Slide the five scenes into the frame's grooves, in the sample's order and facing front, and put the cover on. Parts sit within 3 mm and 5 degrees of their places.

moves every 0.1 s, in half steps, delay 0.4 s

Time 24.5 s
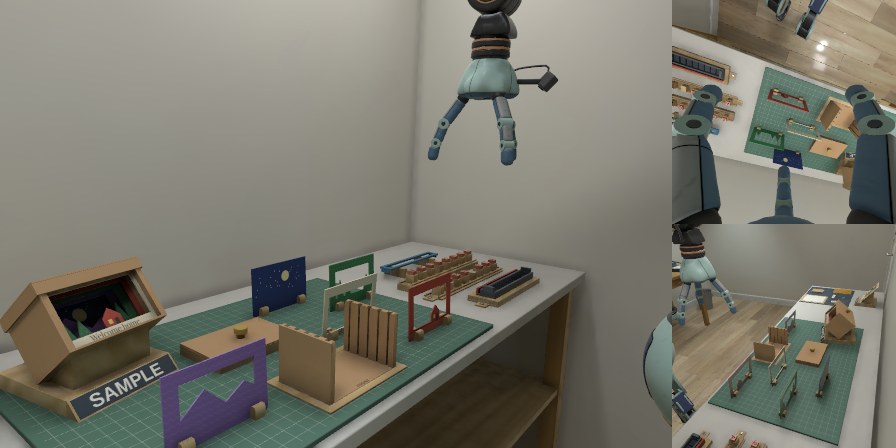C511 R562508458500600500423500437142t500418647i571541647m429541647e629409416

hold
B501503504
B505509513
B510517524
B513525533
B515529539
B516530540
B514526536
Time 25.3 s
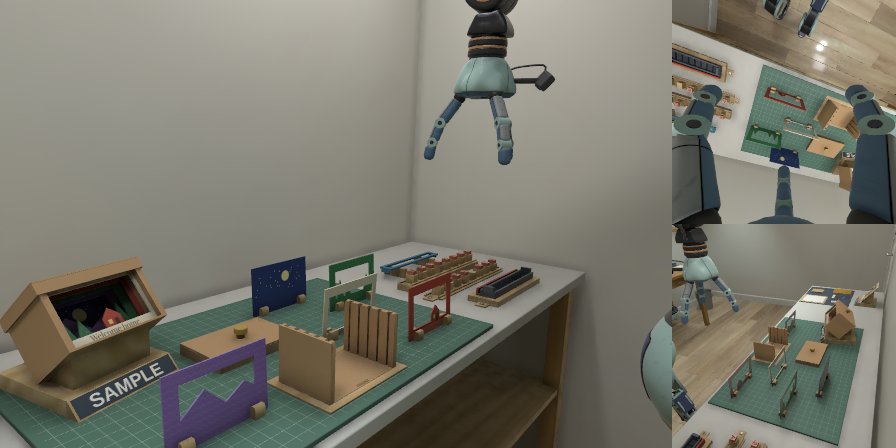C511 R556508455500600500425499434142t500418647i571541647m429541647e625409415

B510520527
B506512516
hold
hold
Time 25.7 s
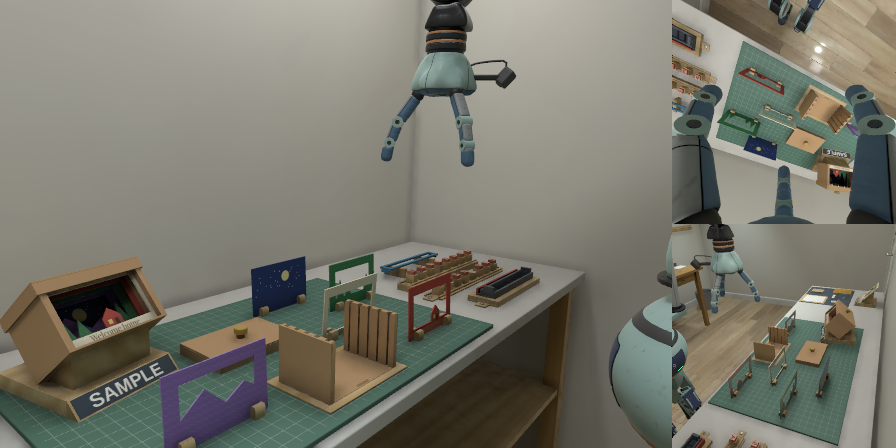C511 R537508442500600500433500426142t500418647i571541647m429541647e610409411

hold
hold
hold
hold
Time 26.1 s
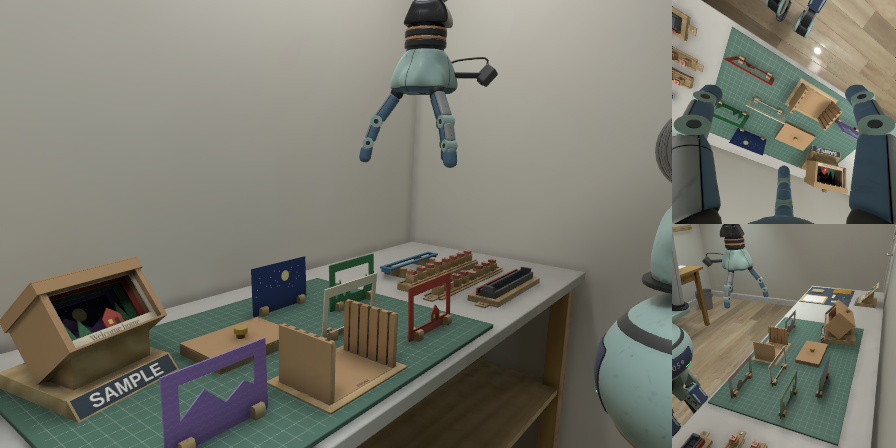C511 R533508438500600500435500424142t500418647i571541647m429541647e607409410

hold
R489506511500502500500t500503500i497498500m503498500
R476514520500506500500t500512500i490494500m510494500
R460522533500516500500i490494500m510494500
